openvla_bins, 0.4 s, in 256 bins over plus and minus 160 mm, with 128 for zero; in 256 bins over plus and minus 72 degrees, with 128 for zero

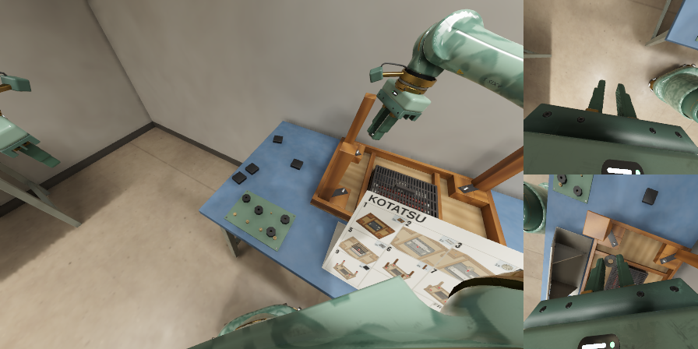R 319 -119 490, -15 64 75, -2 -76 65, 21. L -493 -37 399, -10 48 87, 87 47 -16, 21. Base. Head -15 50. Camera 641, 0 -64 -77

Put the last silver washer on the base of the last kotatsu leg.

141 162 173 128 129 130 0 128 128 128 128 128 128 48 128 128 128 128 128
